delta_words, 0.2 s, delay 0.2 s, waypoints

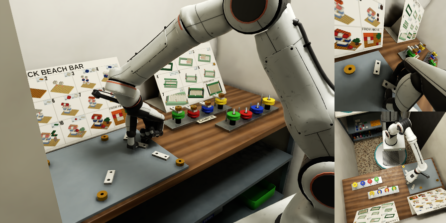R -103 499 807, -6 99 -10, 47 12 87, 14, tips 24 41 154, 25 92 156, 9 62 105, -14 57 94, -31 55 85. Base. Camera 1330, 0 41 91, 100 1 0

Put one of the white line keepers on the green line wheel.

R down 1 tipaway 0 close 8t500505500i500493500m500500501r500500500l501500500 B500500500
